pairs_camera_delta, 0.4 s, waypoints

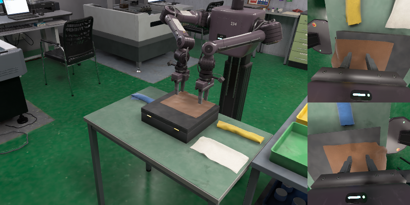R 149 -67 1497, -1 87 49, 68 -35 65, 42. L 266 -14 1404, -1 87 48, -68 35 -65, 43. Base. Camera 797, 1 -88 -48

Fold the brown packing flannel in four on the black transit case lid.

R: position x=+0 y=+29 z=+14 | L: position x=+1 y=+27 z=+16 | base forward=+0 left=+0 turn_left=+0.0
